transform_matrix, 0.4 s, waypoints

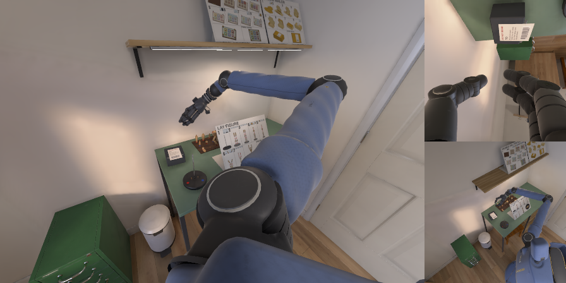R 500 -805 288, 69 36 -63, -52 85 -9, 28, tips 0 -26 177, 15 24 178, -15 25 178. Base. Head -72 32. Camera 79 -95 639, 27 -80 -54, -95 -31 0
matrix: -0.506 -0.522 0.687 0.500 -0.391 0.849 0.356 -0.805 -0.768 -0.088 -0.634 0.288; gripper: 0.028; thumb: 0.000 -0.026 0.177; index: 0.015 0.024 0.178; middle: -0.015 0.025 0.178
base: 0.000 0.000 0.000
head: -1.253 0.558

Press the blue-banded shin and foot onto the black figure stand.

matrix: -0.508 -0.502 0.700 0.485 -0.421 0.853 0.307 -0.822 -0.752 -0.139 -0.645 0.294; index: 0.015 0.025 0.178
